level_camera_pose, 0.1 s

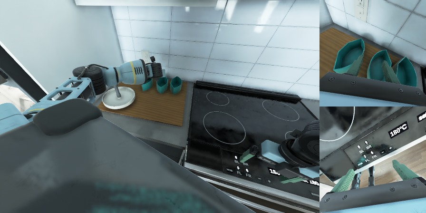R 364 423 113, 0 100 0, 85 0 -53, 110. L -22 392 715, 0 57 82, 100 -2 2, 55. Base. Head 32 45. Camera 1438, 0 71 71, 100 0 0
R591606278500600500585500447110 L494598429500557582600498502055 B500500500 E500500

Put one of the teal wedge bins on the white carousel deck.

L494605429499557582600498502055
